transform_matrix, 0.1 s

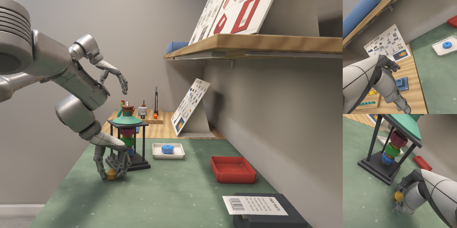R 509 -243 19, 0 0 -100, 100 9 0, 25, tips 15 29 134, 26 70 135, 6 70 135, -12 47 60. L 603 249 216, 0 0 -100, -100 -1 0, 104, tips 9 10 133, 25 -112 135, 6 -113 135, -11 -113 131. Base. Camera 352 -1077 360, 38 91 -18, 93 -38 3
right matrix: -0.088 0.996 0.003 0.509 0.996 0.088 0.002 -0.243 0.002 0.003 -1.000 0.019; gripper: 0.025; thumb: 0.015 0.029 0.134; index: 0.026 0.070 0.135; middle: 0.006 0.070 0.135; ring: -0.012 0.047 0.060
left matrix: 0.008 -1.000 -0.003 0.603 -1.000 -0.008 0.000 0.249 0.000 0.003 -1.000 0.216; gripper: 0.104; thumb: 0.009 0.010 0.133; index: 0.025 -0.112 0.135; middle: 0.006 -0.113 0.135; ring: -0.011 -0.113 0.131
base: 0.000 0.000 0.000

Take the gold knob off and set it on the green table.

right matrix: -0.088 0.996 0.003 0.508 0.996 0.088 0.002 -0.243 0.001 0.003 -1.000 0.018; gripper: 0.027; thumb: 0.015 0.028 0.134; index: 0.026 0.072 0.135; middle: 0.006 0.071 0.135
